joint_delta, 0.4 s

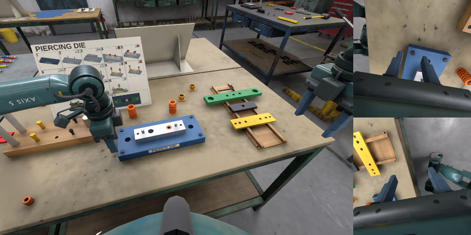R joints 126 70 -113 113 -75 96 -64, 388 -331 213, -1 0 -100, -96 -27 1, 68. L joints 87 50 -91 113 -93 87 -10, 417 192 92, 1 0 -100, 96 27 1, 40. Torso joints 369. Base. Head 0 43. Camera 112 0 482, 73 0 -68, 0 -100 0

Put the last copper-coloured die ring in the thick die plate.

R500500500501500500501500 L463758494634472471377500 B500500500
